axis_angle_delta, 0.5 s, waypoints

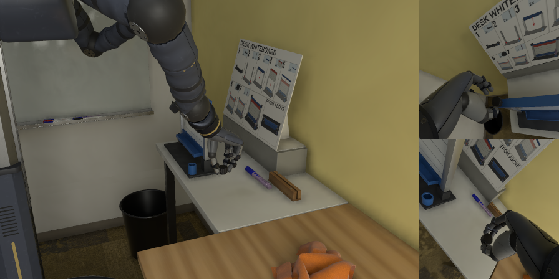R 440 -289 113, 1 -1 -100, 96 29 0, 19, tips 15 28 124, 24 62 126, 6 62 125, -10 43 56, -22 42 51. L 489 163 297, 0 0 -100, -93 -38 0, 37, tips 15 -21 125, 23 -73 126, 6 -72 126, -10 -40 66, -22 -39 60. Camera 19 -1165 571, 37 85 -36, 92 -40 0

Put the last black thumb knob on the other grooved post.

right position: 2.9 12.7 14.4; rotation: 0.01 0.02 1.00 11.4; gripper: 0.5; thumb: 0.2 1.8 -0.5; index: -0.1 -0.9 -0.3; middle: 0.0 -0.9 -0.4; ring: 0.0 0.0 0.0; little: 0.1 0.0 0.0
left position: 0.0 0.0 0.0; thumb: 0.0 0.0 0.0; middle: 0.0 0.0 0.0; ring: 0.0 0.0 0.0; little: 0.0 0.1 -0.1
